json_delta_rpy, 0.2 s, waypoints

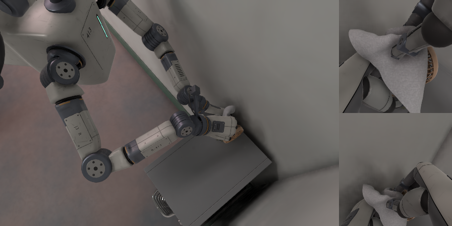R 554 -177 117, 24 40 -88, 97 -12 21, 0, tips 15 36 125, 16 55 126, 6 45 63, -10 43 56, -22 42 51. L 567 -193 15, 34 -69 -63, -92 -39 -7, 21, tips 18 -22 124, 15 -72 125, 6 -45 63, -10 -43 56, -22 -41 51. Camera 440 -467 855, -12 38 -92, 99 13 -7

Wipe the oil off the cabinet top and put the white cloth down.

{"right": {"position": {"x": 16.2, "y": 6.1, "z": 1.1}, "rotation": {"roll": 0.3, "pitch": 0.1, "yaw": -0.5}, "thumb": {"thumb_x": 5.0, "thumb_y": 42.9, "thumb_z": -23.4}, "index": {"index_x": 9.0, "index_y": -41.8, "index_z": -25.9}, "middle": {"middle_x": 0.0, "middle_y": -0.2, "middle_z": 0.7}, "ring": {"ring_x": -0.2, "ring_y": 0.3, "ring_z": -0.2}, "little": {"little_x": 0.7, "little_y": -0.9, "little_z": 1.0}}, "left": {"position": {"x": 0.1, "y": 0.2, "z": -1.8}, "rotation": {"roll": -0.3, "pitch": 0.5, "yaw": 0.3}, "grip": 0.07, "thumb": {"thumb_x": 1.2, "thumb_y": -33.5, "thumb_z": -11.9}, "index": {"index_x": 4.7, "index_y": 33.1, "index_z": -12.1}, "middle": {"middle_x": 0.0, "middle_y": 0.0, "middle_z": -0.1}, "ring": {"ring_x": -0.2, "ring_y": -0.3, "ring_z": -0.4}, "little": {"little_x": 0.8, "little_y": 0.9, "little_z": 0.8}}}
